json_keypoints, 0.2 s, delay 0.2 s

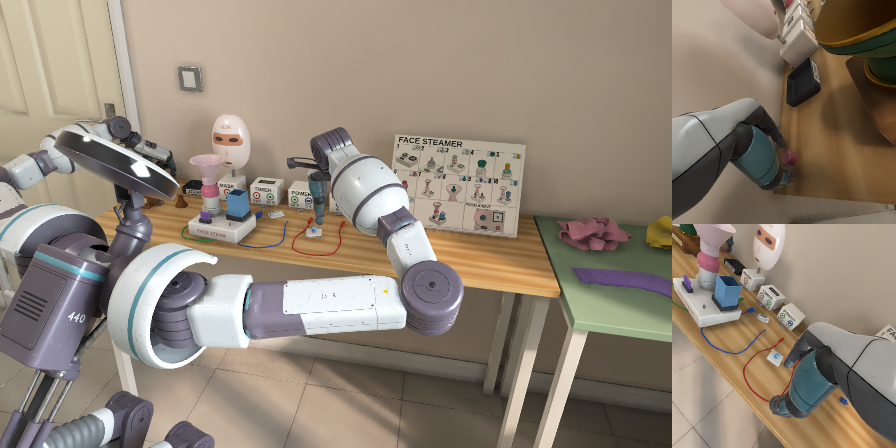R 658 -215 144, 0 0 -100, 82 57 0, 36, tips 21 19 153, 21 97 155, 9 54 93. L 843 585 28, 30 17 -94, -64 76 -6, 22, tips 21 -29 153, 22 -88 154, 8 -54 93. Base. Camera -417 -834 722, 79 41 -44, 47 -88 3
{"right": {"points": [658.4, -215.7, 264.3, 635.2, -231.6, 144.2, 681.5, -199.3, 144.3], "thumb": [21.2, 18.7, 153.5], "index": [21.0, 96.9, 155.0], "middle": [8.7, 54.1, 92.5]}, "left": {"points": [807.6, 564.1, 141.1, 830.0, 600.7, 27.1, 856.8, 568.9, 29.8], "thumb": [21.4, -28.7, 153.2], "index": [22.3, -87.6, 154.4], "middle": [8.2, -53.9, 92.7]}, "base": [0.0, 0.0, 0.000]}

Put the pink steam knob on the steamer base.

{"right": {"points": [658.1, -215.9, 264.0, 634.8, -232.0, 144.0, 681.4, -199.5, 144.0], "thumb": [21.1, 18.8, 153.5], "index": [21.0, 97.0, 155.0], "middle": [8.7, 54.2, 92.1]}, "left": {"points": [809.4, 565.4, 136.4, 831.5, 602.5, 22.4, 859.2, 569.7, 25.2], "thumb": [21.4, -28.6, 153.2], "index": [22.2, -87.7, 154.5], "middle": [8.2, -54.9, 92.8]}, "base": [-0.1, 0.0, 0.000]}
